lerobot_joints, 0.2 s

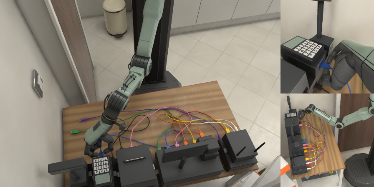R joints 22 43 77 -18 -79 61, 800 -331 113, 44 9 -89, 21 -98 1, 10, tips 23 35 129, 24 75 131, 8 54 77, -14 51 69. Torso joints 573. Base. Camera 1149 -178 1108, -55 4 -84, 9 100 -2
{"j1.pos": 22.2, "j2.pos": 43.5, "j3.pos": 76.9, "j4.pos": -17.7, "j5.pos": -78.7, "j6.pos": 61.3, "grip.pos": 8, "thumb_x.pos": 23.1, "thumb_y.pos": 35.4, "thumb_z.pos": 128.8, "index_x.pos": 23.7, "index_y.pos": 74.6, "index_z.pos": 130.7, "middle_x.pos": 8.3, "middle_y.pos": 53.8, "middle_z.pos": 76.8, "ring_x.pos": -14.2, "ring_y.pos": 50.6, "ring_z.pos": 68.8, "t1.pos": 572.9, "forward.pos": 0.0, "left.pos": 0.0, "turn_left.pos": 0.0}

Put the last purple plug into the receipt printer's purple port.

{"j1.pos": 23.3, "j2.pos": 42.0, "j3.pos": 82.2, "j4.pos": -17.1, "j5.pos": -82.1, "j6.pos": 59.6, "grip.pos": 7, "thumb_x.pos": 22.1, "thumb_y.pos": 36.6, "thumb_z.pos": 128.7, "index_x.pos": 23.9, "index_y.pos": 75.1, "index_z.pos": 130.7, "middle_x.pos": 8.3, "middle_y.pos": 53.8, "middle_z.pos": 83.8, "ring_x.pos": -13.2, "ring_y.pos": 49.6, "ring_z.pos": 74.8, "t1.pos": 572.9, "forward.pos": 0.0, "left.pos": 0.0, "turn_left.pos": 0.0}
